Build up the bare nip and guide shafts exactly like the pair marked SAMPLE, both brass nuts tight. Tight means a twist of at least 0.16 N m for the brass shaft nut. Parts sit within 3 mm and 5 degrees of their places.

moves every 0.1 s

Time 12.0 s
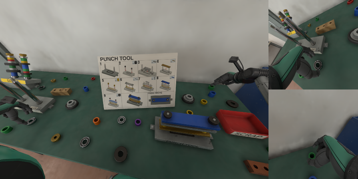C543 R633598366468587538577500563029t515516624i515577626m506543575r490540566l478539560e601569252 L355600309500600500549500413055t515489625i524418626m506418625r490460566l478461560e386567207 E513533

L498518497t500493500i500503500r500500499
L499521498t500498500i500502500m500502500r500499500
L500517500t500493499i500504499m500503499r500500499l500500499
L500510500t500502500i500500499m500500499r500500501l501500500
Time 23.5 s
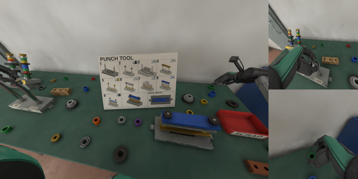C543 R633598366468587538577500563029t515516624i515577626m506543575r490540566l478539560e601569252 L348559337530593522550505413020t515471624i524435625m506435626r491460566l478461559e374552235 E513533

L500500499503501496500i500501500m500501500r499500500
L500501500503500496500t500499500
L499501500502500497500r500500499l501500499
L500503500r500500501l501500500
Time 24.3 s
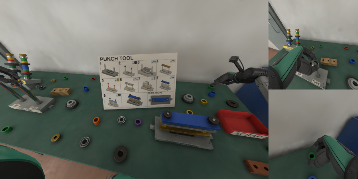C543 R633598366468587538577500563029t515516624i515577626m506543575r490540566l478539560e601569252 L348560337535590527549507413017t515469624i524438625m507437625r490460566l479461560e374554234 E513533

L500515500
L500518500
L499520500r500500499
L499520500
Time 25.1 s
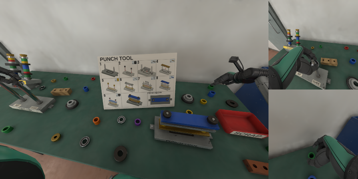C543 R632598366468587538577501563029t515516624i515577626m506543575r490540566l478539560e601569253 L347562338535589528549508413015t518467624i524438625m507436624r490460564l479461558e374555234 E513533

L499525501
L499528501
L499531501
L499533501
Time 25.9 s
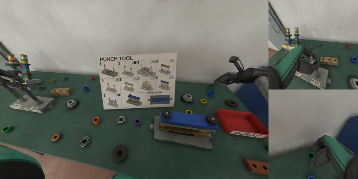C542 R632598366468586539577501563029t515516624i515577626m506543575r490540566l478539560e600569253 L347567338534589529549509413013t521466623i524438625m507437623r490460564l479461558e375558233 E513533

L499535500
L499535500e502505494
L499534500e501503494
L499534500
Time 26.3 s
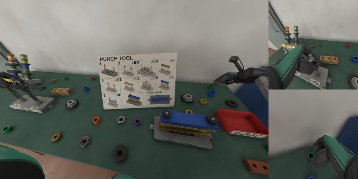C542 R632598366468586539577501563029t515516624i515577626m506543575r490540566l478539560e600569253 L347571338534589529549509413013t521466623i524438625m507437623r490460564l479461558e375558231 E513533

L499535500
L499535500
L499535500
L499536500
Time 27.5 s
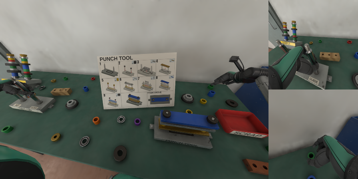C542 R632598366468586539577501563029t515516624i515577626m506543575r490540566l478539560e600569253 L347582338534589529549509413013t522466623i524438625m507438622r490460564l479461558e376562230 E513533

L500537500
L500536500
L500536499
L500537499
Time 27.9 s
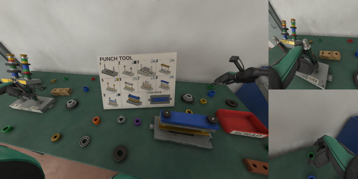C542 R632598366468586539577500563029t515516624i515577626m506543575r490540566l478539560e600569253 L347586338534589529549509414013t522466623i524438625m507438622r490460564l479461558e377563230 E513533

L500537499
L500536499
L500536499
L500537500
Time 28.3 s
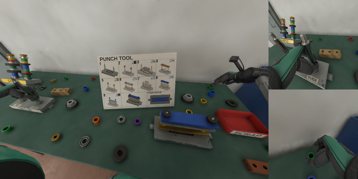C542 R632598366468586539577500563029t515516624i515577626m506543575r490540566l478539560e600569253 L347590338534589529549509413013t522466623i524438625m507439622r490460564l479461558e377564229 E513533

L500537500e502503498
L500537499e502503497
L500537499
L500537499
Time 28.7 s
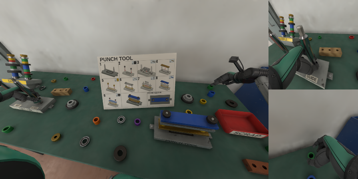C542 R632598366468586539577500563029t515516624i515577626m506543575r490540566l478539560e600569253 L347594339535589529549509413013t522467624i524438625m507439622r490460564l479461558e377564229 E513533

L500535499
L500533499
hold
hold
hold
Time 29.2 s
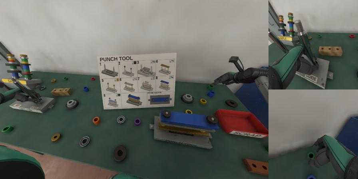C542 R632598366468586539577500563029t515516624i515577626m506543575r490540566l478539560e600569253 L347596339535589529549509413013t522467624i524438625m507439622r490460564l479461558e378565229 E513533

L500519499
L500511498
L500503498
L500497498
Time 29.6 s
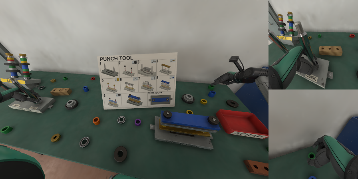C543 R633598366468587538577501563029t515516624i515577626m506543575r490540566l478539560e601569252 L347595337535590527549506413015t519469624i524438625m506439624r490460564l479461558e378564227 E513533

L500497498
hold
L500504500
L500509500
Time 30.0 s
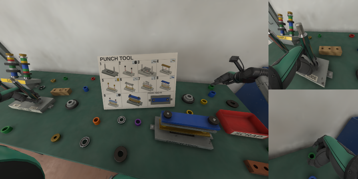C543 R633598366468587538577500563029t515516624i515577626m506543575r490540566l478539560e601569252 L348595337536590526549506413017t516470624i524438625m506438625r490460564l479461558e378564228 E513533

L500513500
L500517500
L500521500
L499526500
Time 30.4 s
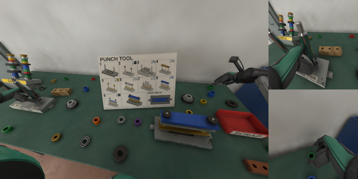C542 R633598366468586539577500563029t515516624i515577626m506543575r490540566l478539560e600569253 L347596338535589528549508413016t518469624i524438625m507438624r490460564l479461558e378565229 E513533

L499530500
L499531499e501503498
L500530498
L500530498
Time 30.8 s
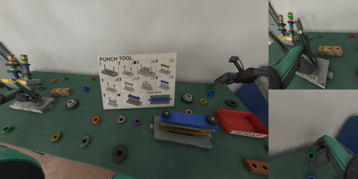C542 R632598366468586539577501563029t515516624i515577626m506543575r490540566l478539560e600569253 L347597338535589529549509413014t521468624i524438625m507439622r490460564l479461558e377565229 E513533

hold
hold
R498509502t500503500i500497500 L499520498
R499519501t500506500i500494500 L499511498t494506501i500495500m500494504
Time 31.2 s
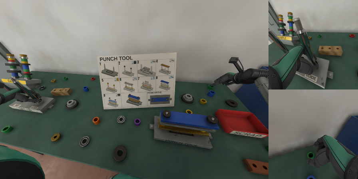C543 R633600366468587538577500563027t515518624i515576626m506543575r490540566l478539560e600569253 L347597338535589528549508413014t521468624i524438625m507440622r490460564l479461558e378565228 E513533

R498523501 L500504499t494515501i500487500m500485504r500500501l500500501
R499519501t500504500i500494500 L498497497t494520501i500482500m500479504r500500502
R499510500t500504500i500494500 L488494492t495520500i500485500m500478503
Rt500504500i500494500 L477490485t498511500i500492500
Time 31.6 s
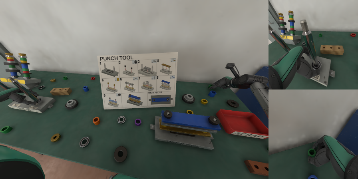C543 R633606365468587538577501564019t515523624i515570626m506543574r490540566l478539560e600571251 L346595335535590526549506413050t515486625i524420626m507420625r490460566l478461559e378564227 E513533

Rt500504500i500494500 L474490473500495500500t500503500m500497500
Rt500501500i500497499 L477491462499489501500e506503473
Rt500507498i501492497m500500499r500500499l501500499 L482493453498484502500e510504461
R500501500t501514497i502486496m500500497r500500497l501500497 L487493451498482502500e514506459
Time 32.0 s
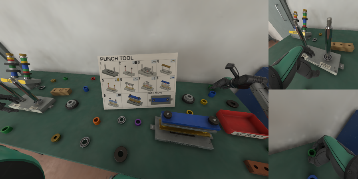C543 R633607365468587538577500564016t515524624i515566625m506543574r490540566l479539559e600571251 L335592318529591530563506423056t515489625i524418626m507417625r490460566l478461559e381565218 E513533

Rt501518495i502484495 L493496454498482501500e517507460
R500498500m500500497r500500497l501500497 L499499459498482501500e518506464
R498487498t501518495i502484495m500500497r500500497 L508504464497481501500e520506466
R493475496500498500500m500500497r500500497l500500498 L517507470497482501500e521506469
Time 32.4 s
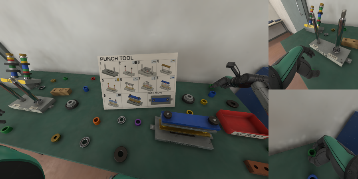C543 R633603365468587538577500564014t515525624i515566625m506544570r490540562l479539556e600571251 L336592302518592534582505443056t515489625i524418626m507417625r490460566l478461559e388568202 E513533

R481471490500494500500m500500497r500500497l500500498 L530513478496483502500
R468473483500489500500 L542518487495484502500
R460475479500486500500m500500497r500501497l500501498 L550519498494485501500
R456476477500485500500 L553517505494486501500
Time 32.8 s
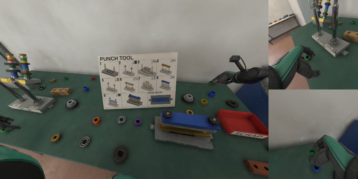C543 R621593359464587534568500573014t515525624i515566625m506544567r490540559l479540554e604574244 L350597297509594532592504460056t515489625i524418626m507417625r490460566l478461559e397572193 E513533

R455476477500485501500m500500497l500501498 L553514511495491501500
R455476477499485501500 L553511514496496500500e495504510
R455475477499485501500m500501498r500501499l500501499 L553508516496499500500
R455475477500484500500 L552505517497501500500
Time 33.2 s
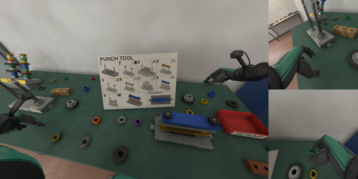C543 R600581348457587525550500587015t515525624i515566625m506544564r490541557l478541552e606575238 L375603303505596526595504469056t515489625i524418626m507417625r490460566l478461559e396575198 E513533

R455476477500484500500 L552503519497501500500
R455476478500485501500m500501499r499501499l500501499 L551502520497501500500e481502537
R455475478499485501500e503496500 L551500521497501500500e479499544
R455475477499485501500 L551500521497502500500e482499551
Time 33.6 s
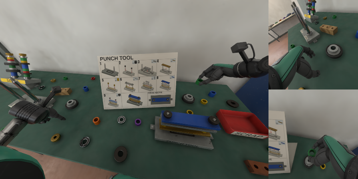C543 R581571338453587515531500595015t515525624i515566625m506545563r490542556l478542551e608575236 L397603311504597522594504467056t515489625i524418626m507417625r490460566l478461559e389576212 E513533

R455474477500485500500 L551498520497502500500e484497556
R455476477500485501500 L551498518497501500500
R455475478500484501500 L552497516497501499500
R457476479499485501500 L551496513496501499500e499491564
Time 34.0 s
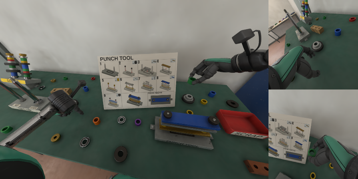C543 R562561329451587505510500600015t515525624i515566625m506545563r490542556l478542551e607574239 L419602319504598518594503466056t515489625i524418626m507417625r490460566l478461559e384575237 E513533

R467482484499489500500 L540496508e495477554
R478488489500493500500 L526497504498501500500e491467540
R484491492500495501500 L518499501498501499500e493467531
R486491493500495501500 L518498500498501499500e497470529
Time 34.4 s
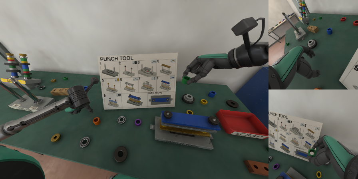C543 R553556324450587500500500600015t515525624i515566625m506545563r490542556l478542551e605572243 L430601320503599516594503465056t515489625i524418626m507417625r490460566l478461559e382563256 E513533

R486492493500495500500 L518498501498500499500e500473528
R486492493500495500500 L517498501498500499500e503475526
R488494494500496501500 L517499499497500499500e505477525
R491495495500497501500 L516498497e506477523
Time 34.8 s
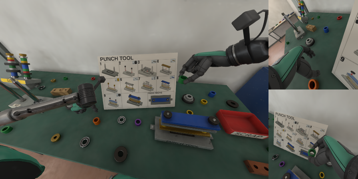C543 R548553321450586497493500600015t515525624i515566625m506545563r490542556l478542551e604572246 L437601320503599513594502466056t515489625i524418626m507417625r490460566l478461559e383553267 E513533

R493495496500497500500 L516497497498500500500e507478522
R493496496 L516497497498500500500e510480522
R493495496500498500500 L516497497498499500500e510482521
R493496496500497500500 L516497497e511484520
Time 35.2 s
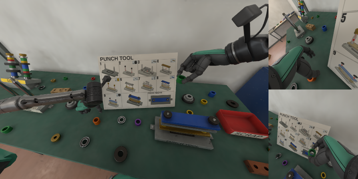C543 R545551319450587495490500599015t515525624i515566625m506545563r490542556l478542551e603571247 L443599319502599511594501467056t515489625i524418626m507417625r490460566l478461559e386545276 E513533

R493496497 L520496496498500500500e515484522
R496498498500499500500 L532495491497500500500e527479532
L544493487496500501500e540472541
L550493485496501501500e548471541
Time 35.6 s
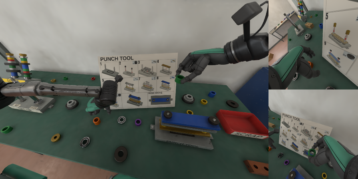C543 R543551319450587494488500599015t515525624i515566625m506545563r490542556l478542551e603571248 L458597315501600507594501467056t515489625i524418626m507417625r490460566l478461559e397537289 E513533

L550496484496505501500e550473535
L547501484495511501500e550473527
L541506486495514501500e547474519
L530512489496512501500e536482513
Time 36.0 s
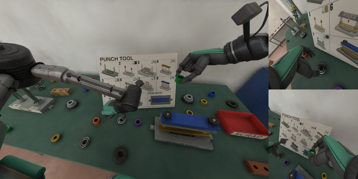C543 R543551319450587494488500599015t515525624i515566625m506545563r490542556l478542551e603571248 L477599308500600501588501453056t515489625i524418626m507417625r490460566l478461559e418525301 E513533

L518517492498508500500e525495508
L508512496
hold
L500500500
